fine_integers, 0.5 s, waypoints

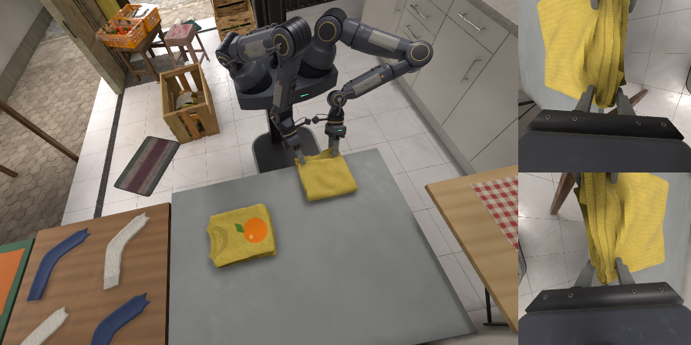R 427 -26 10, 61 21 -77, 78 0 62, 39. L 428 114 9, 60 -20 -77, -79 0 -62, 39. Base. Camera 998 -206 911, -53 -1 -85, 20 97 -14
42690,-2650,1039,18260,19692,8604,3938,42770,11390,893,-18303,19674,-8516,3912,0,0,0

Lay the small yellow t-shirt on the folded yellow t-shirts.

43242,-2594,1490,18274,19698,8590,2049,43236,11369,1400,-18317,19679,-8520,2132,15,3,0
